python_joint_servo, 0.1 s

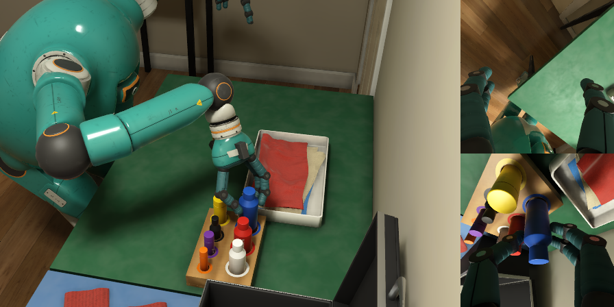R joints 104 93 -60 116 74 -93 0, 547 -379 99, 34 -30 -89, 66 75 0, 33, tips 0 -25 145, 12 26 146, -12 24 147. L joints 144 106 -77 127 -62 102 11, 381 306 203, 8 0 -100, 71 -71 6, 126, tips 0 75 145, 12 -74 146, -12 -74 146. Torso joints 296. Base. Camera 677 -1164 847, -16 77 -62, 98 21 0
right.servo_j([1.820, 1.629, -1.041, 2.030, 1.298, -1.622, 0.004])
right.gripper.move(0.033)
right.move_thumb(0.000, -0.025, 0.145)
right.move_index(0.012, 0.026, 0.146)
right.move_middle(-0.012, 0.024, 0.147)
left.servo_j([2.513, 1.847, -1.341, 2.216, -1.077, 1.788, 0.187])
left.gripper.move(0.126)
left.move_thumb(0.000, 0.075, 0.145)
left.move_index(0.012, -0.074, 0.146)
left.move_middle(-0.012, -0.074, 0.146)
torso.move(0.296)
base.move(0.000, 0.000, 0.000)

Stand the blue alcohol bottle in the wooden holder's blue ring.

right.servo_j([1.815, 1.629, -1.042, 2.032, 1.295, -1.619, 0.006])
right.gripper.move(0.018)
right.move_thumb(0.000, -0.017, 0.143)
right.move_index(0.012, 0.019, 0.144)
right.move_middle(-0.012, 0.017, 0.145)
left.move_thumb(0.000, 0.075, 0.146)
